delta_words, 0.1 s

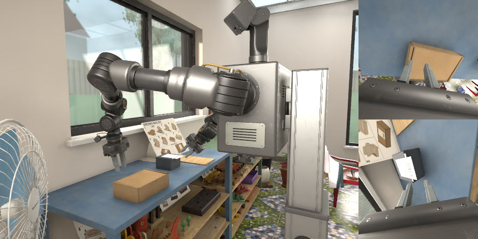R 28 334 1377, -64 68 36, 59 73 -34, 30. L -262 306 1027, 11 98 18, 49 -21 85, 30. Base. Camera 447, 0 10 100, 100 1 0

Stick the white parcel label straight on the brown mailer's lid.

R down 26 away 30 tipaway 3 tipleft 6 L away 2 cw 1 B500500500
